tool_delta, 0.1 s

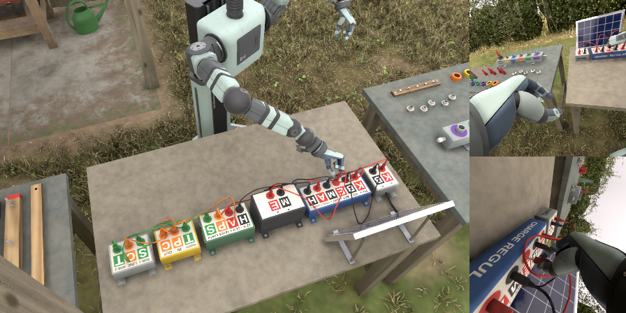R 384 1146 737, 25 66 -70, 95 -1 32, 1, tips 10 29 105, 13 48 106, 5 38 53, -9 36 46. L 466 985 1353, -32 84 -44, -82 0 58, 14, tips 13 -21 105, 12 -58 105, 6 -37 63, -8 -34 56. Base. Camera 1238, 0 81 58, 100 0 0

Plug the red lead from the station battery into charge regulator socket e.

R502499503500500500499t502514496i502487495m500500500r500500500 L500500500500500500501t500500500i500500500m500500499r500500500 B500500500
